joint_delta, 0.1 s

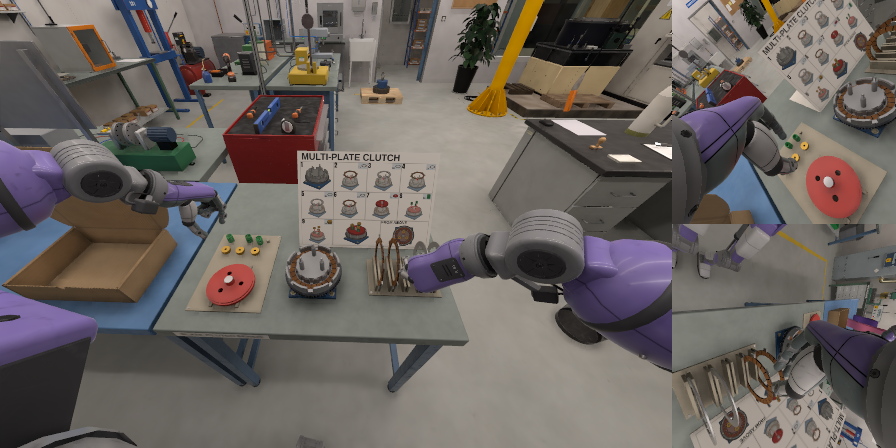R joints 60 55 -64 128 71 -58 -80, 387 -80 1046, 71 16 -69, -53 77 -37, 14, tips 14 23 125, 24 53 125, 6 52 125, -10 43 56. L joints 49 98 -54 120 79 -40 17, 368 381 1073, 0 0 -100, -98 22 0, 22, tips 15 -21 125, 15 -72 126, 6 -43 74, -10 -40 66. Torso joints 539. Base. Head 14 45. Camera 83 19 1437, 69 17 -70, 24 -97 0

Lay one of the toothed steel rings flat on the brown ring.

R482528532442583537532501t500500500i500500500m500500500r500500500 L500499500500500499500499t500500499i500499499m500500500r500500500 B500500500
